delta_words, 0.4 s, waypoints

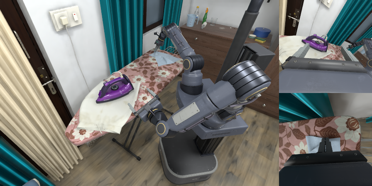R 167 736 1483, -38 92 -2, 55 25 80, 2. L 1 526 543, -49 7 87, 78 -41 47, 110. Camera 1615, 0 67 74, 100 0 0

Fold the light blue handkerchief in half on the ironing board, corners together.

R right 5 down 6 away 8 tipaway 0 open 2 L right 0 tipaway 0
